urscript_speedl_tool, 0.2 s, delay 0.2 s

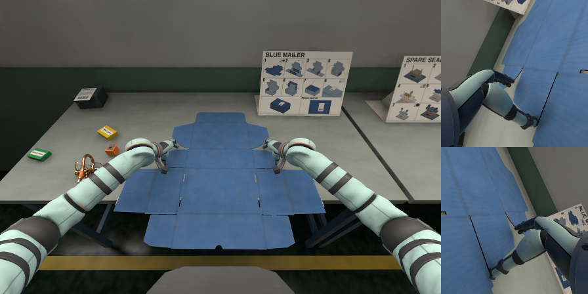R 211 576 467, 12 97 21, -42 -14 90, 81, tips 16 -14 102, 18 89 104, 3 90 105. L -209 575 467, -11 97 21, -41 15 -90, 81, tips 18 8 103, 18 -89 104, 3 -90 105. Base. Head 0 45. Camera 1444, 0 75 67, 100 0 0

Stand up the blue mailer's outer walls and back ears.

speedl(in_tool([0.001, 0.003, -0.004, 0.04, 0.01, 0.01]), a=5) # right
rq_move(0) # right
set_thumb([-0.005, 0.008, 0.001]) # right
set_index([0.000, 0.000, 0.000]) # right
set_middle([0.000, 0.000, 0.000]) # right
speedl(in_tool([0.001, -0.002, -0.002, -0.02, 0.01, -0.01]), a=5) # left
rq_move(0) # left
set_thumb([-0.006, 0.002, -0.001]) # left
set_index([0.000, 0.000, 0.000]) # left
set_middle([0.000, 0.000, 0.000]) # left
set_base([0.000, 0.000, 0.00])
set_head([0.00, 0.00])
